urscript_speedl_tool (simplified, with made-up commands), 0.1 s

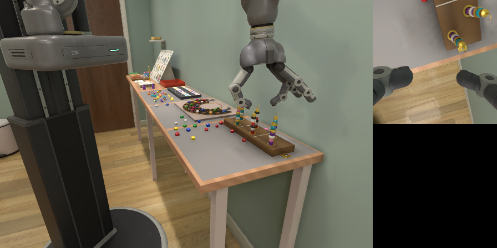R 209 173 586, 9 100 1, 100 -9 1, 53, tips 0 -39 162, 30 121 160, 0 37 164, -30 124 157. Base. Camera 1138, -1 36 93, 100 3 0

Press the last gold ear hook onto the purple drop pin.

speedl(in_tool([-0.012, -0.049, -0.020, 0.00, 0.00, 0.00]), a=5)
rq_move(167)
set_thumb([0.000, 0.000, 0.000])
set_index([0.000, 0.000, 0.000])
set_middle([0.000, 0.000, 0.000])
set_ring([0.000, 0.000, 0.000])
set_base([0.000, 0.000, 0.00])
